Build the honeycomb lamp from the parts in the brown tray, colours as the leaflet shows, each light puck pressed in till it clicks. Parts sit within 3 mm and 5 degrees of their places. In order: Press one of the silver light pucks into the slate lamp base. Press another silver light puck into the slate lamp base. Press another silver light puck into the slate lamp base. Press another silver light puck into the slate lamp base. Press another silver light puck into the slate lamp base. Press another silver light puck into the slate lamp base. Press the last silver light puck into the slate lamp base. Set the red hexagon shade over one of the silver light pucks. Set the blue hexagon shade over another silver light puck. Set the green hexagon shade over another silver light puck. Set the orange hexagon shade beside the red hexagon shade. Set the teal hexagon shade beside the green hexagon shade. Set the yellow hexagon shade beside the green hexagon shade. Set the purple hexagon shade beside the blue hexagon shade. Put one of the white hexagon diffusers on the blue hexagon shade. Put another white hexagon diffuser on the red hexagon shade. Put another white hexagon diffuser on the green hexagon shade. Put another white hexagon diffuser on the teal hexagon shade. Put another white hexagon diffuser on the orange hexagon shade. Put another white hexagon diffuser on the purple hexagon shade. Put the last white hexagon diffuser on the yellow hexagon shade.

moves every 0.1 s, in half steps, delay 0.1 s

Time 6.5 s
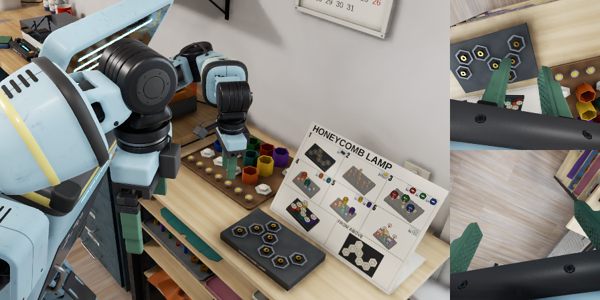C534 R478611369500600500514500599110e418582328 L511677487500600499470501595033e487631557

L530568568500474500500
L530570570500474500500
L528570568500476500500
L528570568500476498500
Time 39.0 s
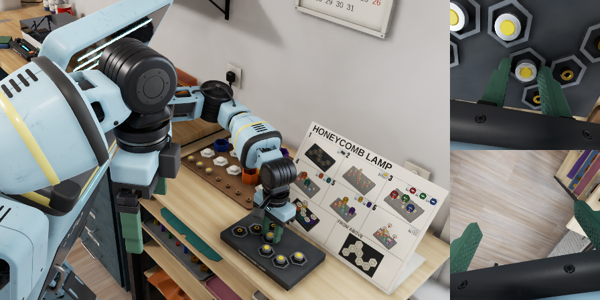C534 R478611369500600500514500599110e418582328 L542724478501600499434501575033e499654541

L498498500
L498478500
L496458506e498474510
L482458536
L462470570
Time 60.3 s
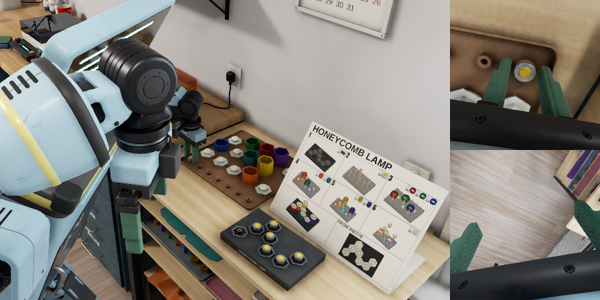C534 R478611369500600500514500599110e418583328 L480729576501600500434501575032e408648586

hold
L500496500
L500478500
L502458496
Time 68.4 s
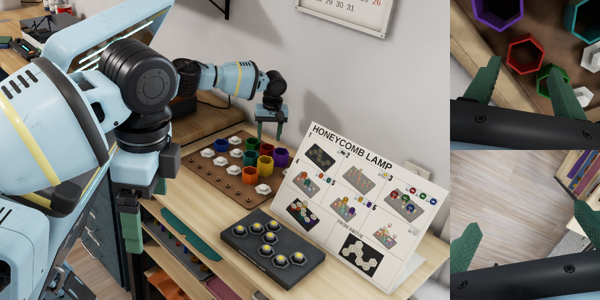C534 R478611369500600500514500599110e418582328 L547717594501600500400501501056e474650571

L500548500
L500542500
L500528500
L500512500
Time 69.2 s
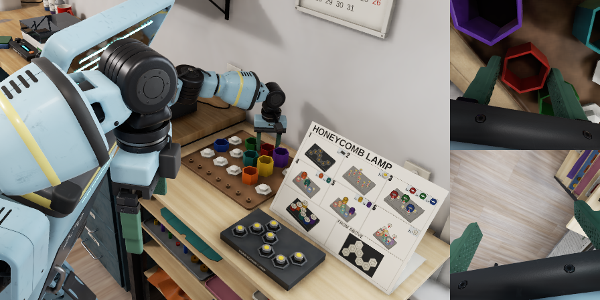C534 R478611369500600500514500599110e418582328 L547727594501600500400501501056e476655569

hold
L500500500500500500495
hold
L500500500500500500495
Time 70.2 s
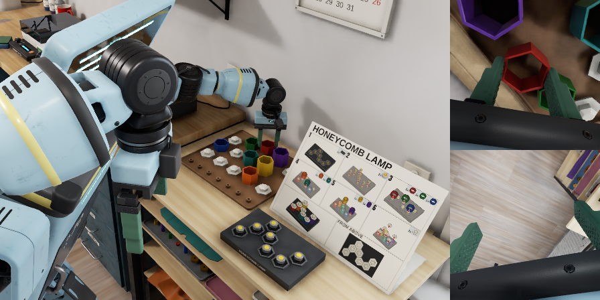C534 R478611369500600500514500599110e418582328 L547722594501600500400501501047e475653571

L480430466500504500500
L466466436500510500500
L456486416500514502500
L454490404498518502500
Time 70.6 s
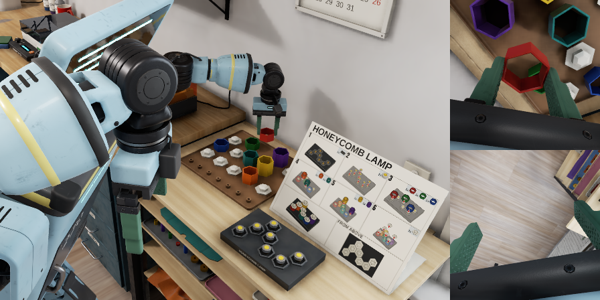C534 R478612369500600500514500599110e418582328 L544708587501600500400501504047e467646576

L456496398498520500500
L456500394498522500500
L458502392500526502500
L462502392500526502500e502492500
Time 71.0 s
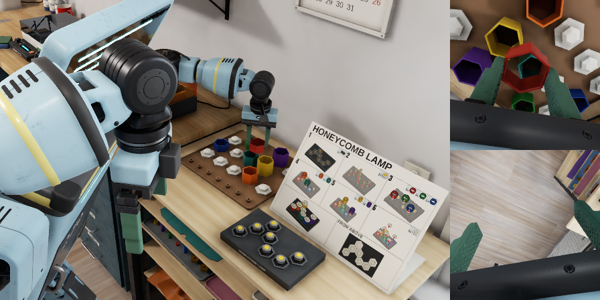C534 R478611369500600500514500599110e418582328 L534706565501600500402501519047e458646581

L466504390498528500500
L470504388498528500500
L472506390498528502500
L476506388500528502500
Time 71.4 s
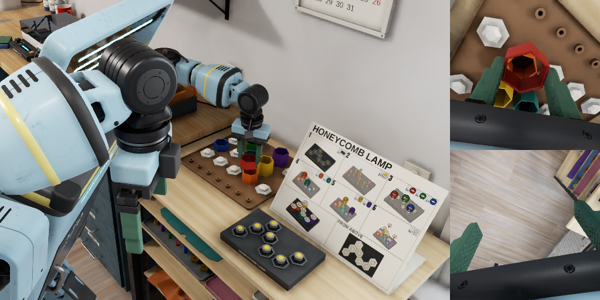C534 R478611369500600500514500599110e418582328 L527707542501600500408501538047e460645580

L480508388500526500500
L482510388498526500500
L484510388498524500500e564496454
L488510388500522500500e568494448
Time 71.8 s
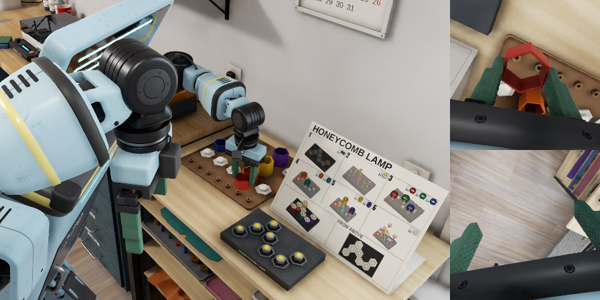C534 R478611369500600500514500599110e418582328 L522708517501600500417501556047e470646574

L492514390500522500500e570498440
L494518394500520500500e568506434
L498518408498514500500e556506440
L500522434498508500500
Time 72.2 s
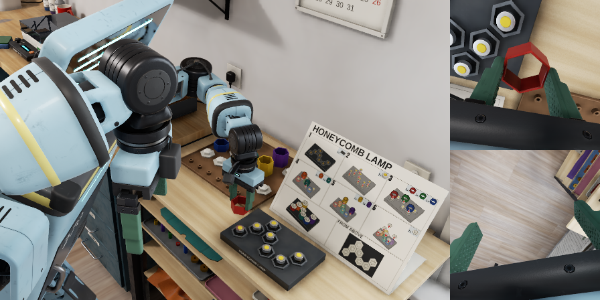C534 R478612369500600500514500599110e418582328 L520712491501600500428501570047e488646558

L500518462
L500510484500502500500
hold
L500500502
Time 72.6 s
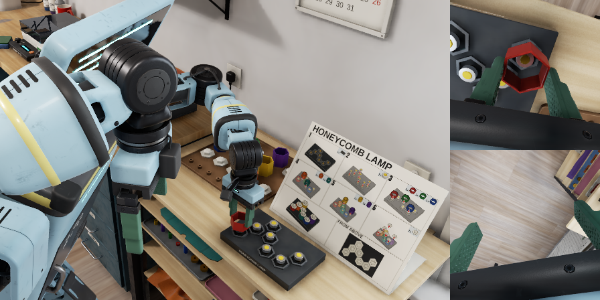C534 R478611369500600500514500599110e418582328 L521715484501600500430501571047e491647554

hold
L500502502
L500510502
L500518500
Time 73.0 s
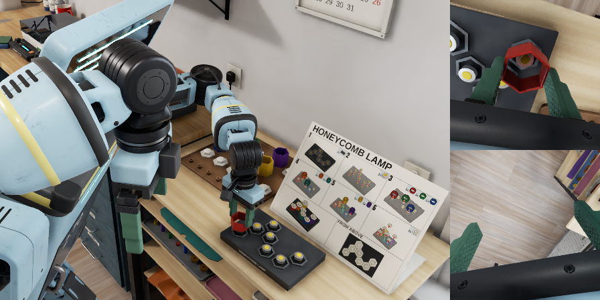C534 R478611369500600500514500599110e418582328 L521716484501600500430501572047e491648554

L500526500
L500526500
L500518500
L500512500498500500500
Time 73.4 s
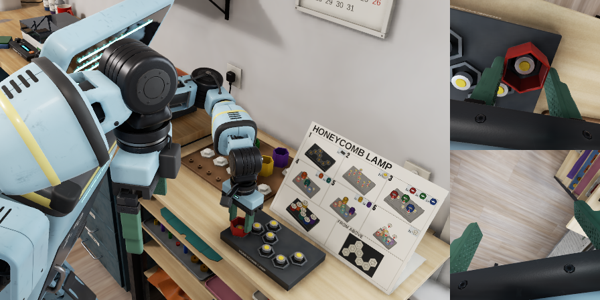C534 R478611369500600500514500599110e418582328 L521720484501600500430501572047e491650554

L500510500
L500508500
hold
hold
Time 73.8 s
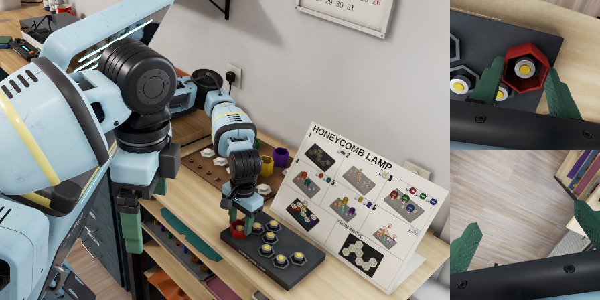C534 R478611369500600500514500599110e418582328 L521722484501600499430501572047e491651554

L500502500500500500510
L500502500500500500509
L500500500
hold
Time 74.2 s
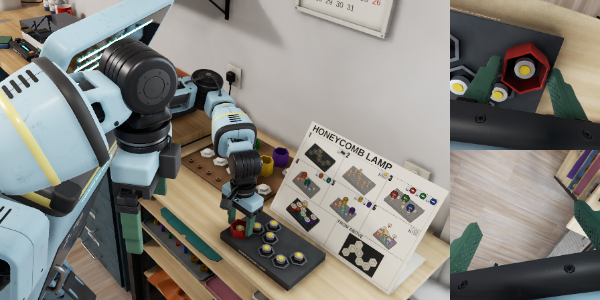C534 R478611369500600500514500599110e418582328 L521722484501600499430501572056e491651554

L500486500
L500466502
L496458524500498500500
L492466562500496500500
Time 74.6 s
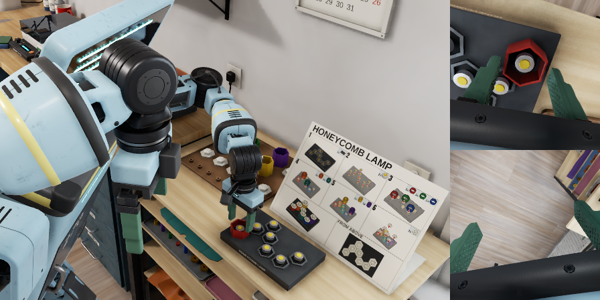C534 R478611369500600500514500599110e418582328 L520716486501600499430501571056e490649556

L490476590500496500500e440484568
L488486602500494500500e432488566
L486492602500492500500e426494564
L486496602500490502500
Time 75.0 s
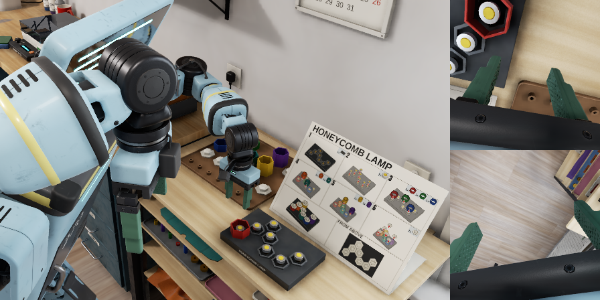C534 R478611369500600500514500599110e418582328 L518713504501600499427501568056e479647567

L486498604500490502500
L488498604500490500500
L488500604502490500500
L488500604502490500500
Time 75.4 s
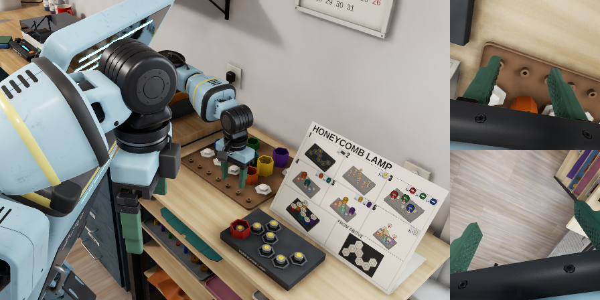C534 R478611369500600500514500599110e418582328 L515712526501600499422501563056e462647579

L488502604500490500500
L488504604500488500500
L488504604502488500500
L488504604502490500500
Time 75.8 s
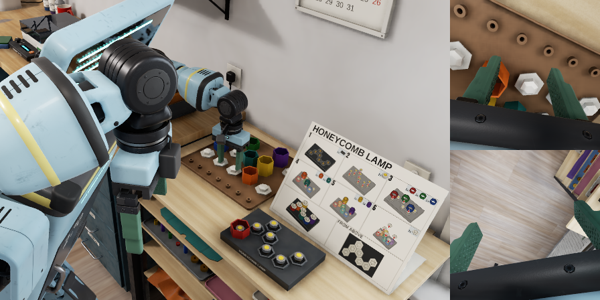C534 R478611369500600500514500599110e418582328 L512713549501600499417501556056e446648585

L488504604500490500500
L488506602500490500500
L488508604502490500500
Re500500498 L488510604502490500500e470506504
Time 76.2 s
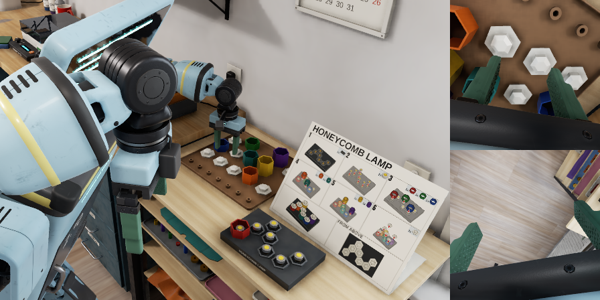C534 R478611369500600500514500599110e418582328 L509714571501600499413501550056e435648587

L488512602500492500500
L488514600500494500500
L488518584502494500500
L494520558
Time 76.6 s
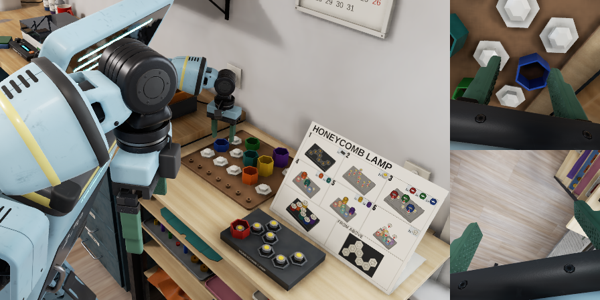C534 R478611369500600500514500599110e418582328 L506717593500600499411501545056e431648588

L498516532
L498508512
hold
L500500500
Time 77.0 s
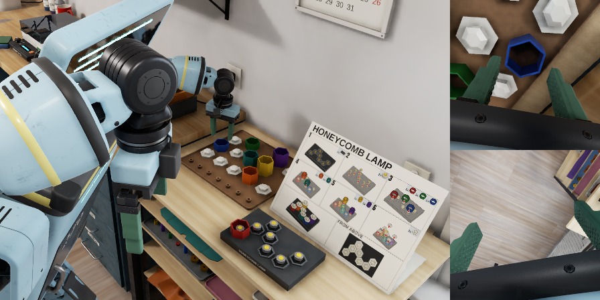C534 R478611369500600500514500599110e418582328 L505719599501600500410501544056e431648588

hold
L500508500
L500522498
L500532498500498500500
L502532498
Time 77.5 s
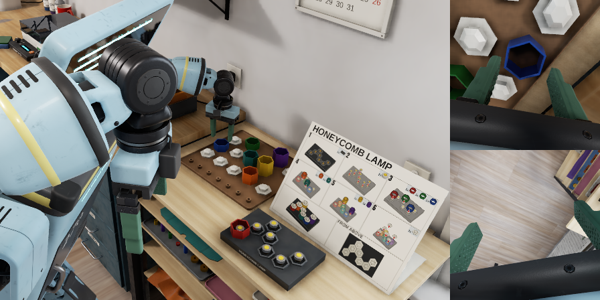C534 R478611369500600500514500599110e418582328 L505722599501600500410500544056e431648588

L500526498
L500516500
L500506500
hold
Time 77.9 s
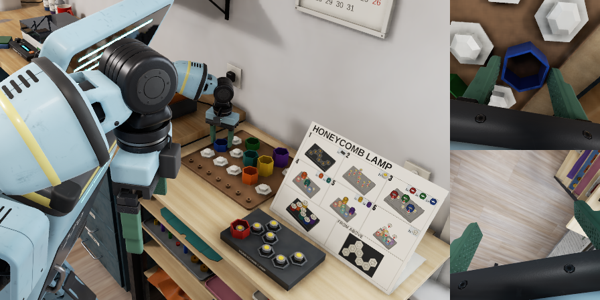C534 R478611369500600500514500599110e418582328 L506727599501600500410501543056e433648587

L500500500500500500495
hold
L500500500498500500495
L500500500498500500495
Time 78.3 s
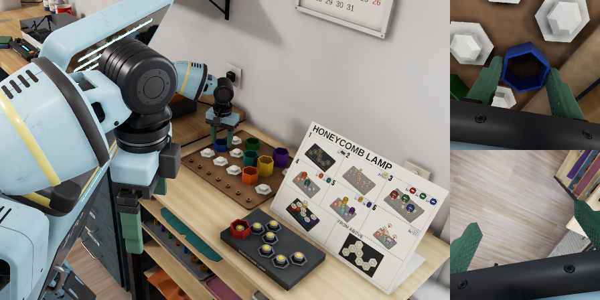C534 R478611369500600500514500599110e418582328 L506727599501600500410501543051e433648587

L500500500500500500495
hold
L500496500500500500495
L500476500500500500504
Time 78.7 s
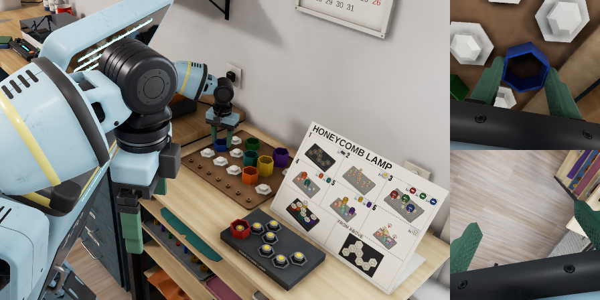C534 R478611369500600500514500599110e418582328 L506727599501600500410501543047e433648587

L502456496
L506442474500504500500
L510440448500510500500
L516452422500516500500
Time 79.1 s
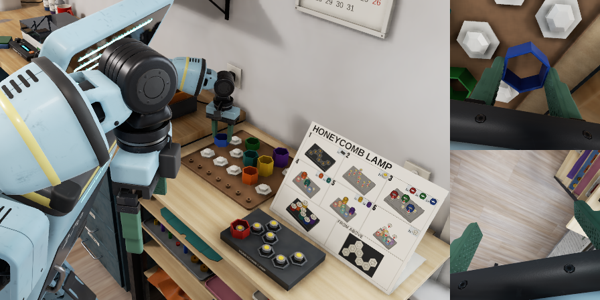C534 R478611369500600500514500599110e418582328 L506719597501600500410501544047e431648588

L522472406500520500500
L524484398500524502500
L524488398500526502500
L524490396500528500500
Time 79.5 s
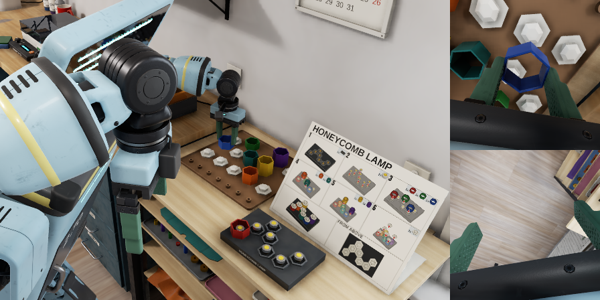C534 R478611369500600500514500599110e418582328 L510712578501600500418501557047e434647587

L524492396500530500500
L526494398498532500500
L526494398498532500500
L528496398500532500500e568496480
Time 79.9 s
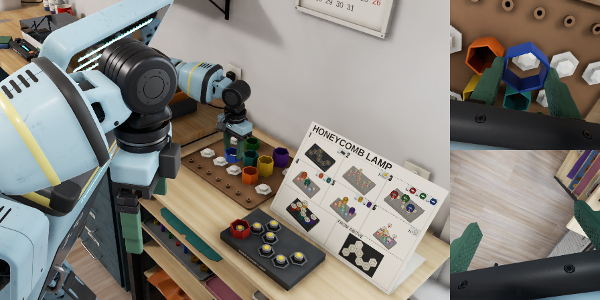C534 R478611369500600500514500599110e418582328 L516710556501600500432500574047e445647585

L528496398500534500500e572488474
L528496398500534500500
L526498398500534500500
L528500400500534500500
